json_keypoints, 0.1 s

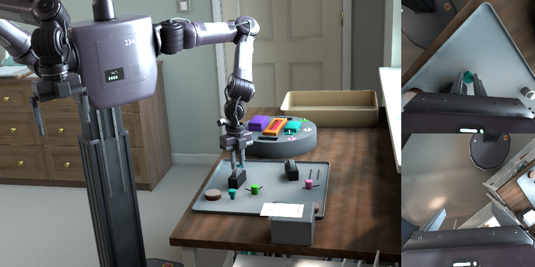R 399 -315 399, 0 0 -100, 0 100 0, 110. L 279 328 45, 0 0 -100, 15 99 0, 23. Base. Camera 1628 -737 778, -78 53 -33, 58 81 -9
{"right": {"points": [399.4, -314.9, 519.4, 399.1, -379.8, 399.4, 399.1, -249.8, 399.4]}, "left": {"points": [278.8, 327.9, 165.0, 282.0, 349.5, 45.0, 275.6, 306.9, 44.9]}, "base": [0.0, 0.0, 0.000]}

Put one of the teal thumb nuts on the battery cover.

{"left": {"points": [278.2, 334.7, 198.3, 279.3, 344.9, 78.3, 276.8, 325.0, 78.3]}}
